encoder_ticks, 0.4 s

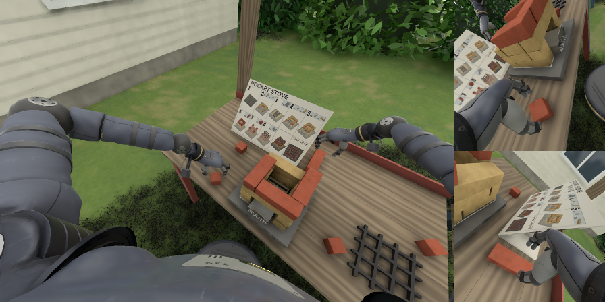R joints 71 49 -84 57 119 -58 -68, 625 -342 920, 0 0 -100, 47 89 0, 58, tips 15 11 124, 24 83 125, 6 83 125, -10 40 66, -21 39 59. L joints 87 50 -123 111 84 -22 -15, 430 133 874, 0 0 -100, -29 96 0, 65, tips 15 -7 124, 24 -87 126, 6 -88 126, -10 -40 66, -21 -39 60. Torso joints 763. Base. Camera 123 15 1466, 59 12 -80, 21 -98 0
2859,2607,1089,2696,3405,1388,1269,58,15,11,124,24,83,125,6,83,125,-10,40,66,-21,39,59,3032,2619,646,3313,2998,1803,1873,65,15,-7,124,24,-87,126,6,-88,126,-10,-40,66,-21,-39,60,763,0,0,2048

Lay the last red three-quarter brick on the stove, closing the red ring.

2841,2596,1091,2678,3410,1400,1249,58,15,10,124,24,83,125,6,83,125,-10,40,66,-21,39,59,3030,2618,646,3310,2999,1805,1871,65,15,-6,124,24,-87,126,6,-88,126,-10,-40,66,-21,-39,60,764,0,0,2048
